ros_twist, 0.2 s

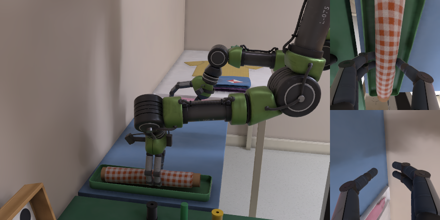R 491 -212 896, 84 3 -54, 54 2 84, 32, tips 0 -25 145, 12 24 147, -12 24 146. L 466 217 821, 0 -7 -100, -1 -100 7, 39, tips 0 30 145, 12 -27 147, -12 -26 147. Base. Camera 260 1140 1365, 19 -92 -34, -98 -20 1

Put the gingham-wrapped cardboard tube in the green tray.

right_twist: {linear: {x: 0.000, y: 0.000, z: 0.000}, angular: {x: 0.00, y: 0.00, z: 0.00}}
right_gripper: {position: 0.032}
right_thumb: {thumb_x: 0.000, thumb_y: 0.000, thumb_z: 0.000}
right_index: {index_x: 0.000, index_y: 0.000, index_z: 0.000}
right_middle: {middle_x: 0.000, middle_y: 0.000, middle_z: 0.000}
left_twist: {linear: {x: 0.002, y: -0.022, z: -0.029}, angular: {x: -0.01, y: 0.01, z: 0.00}}
left_gripper: {position: 0.025}
left_thumb: {thumb_x: 0.000, thumb_y: 0.000, thumb_z: 0.000}
left_index: {index_x: 0.000, index_y: 0.000, index_z: 0.000}
left_middle: {middle_x: 0.000, middle_y: 0.000, middle_z: 0.000}
cmd_vel: {linear: {x: 0.000, y: 0.000}, angular: {z: 0.00}}
